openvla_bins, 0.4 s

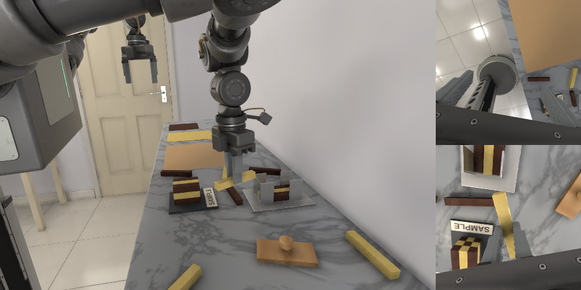R 40 76 574, 7 95 31, 50 23 -83, 16. L -288 -245 896, 3 95 30, 93 8 -35, 110. Base. Camera 352, -3 -95 -30

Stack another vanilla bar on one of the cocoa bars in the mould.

186 113 170 132 173 139 25 128 128 128 128 128 128 255 128 128 128
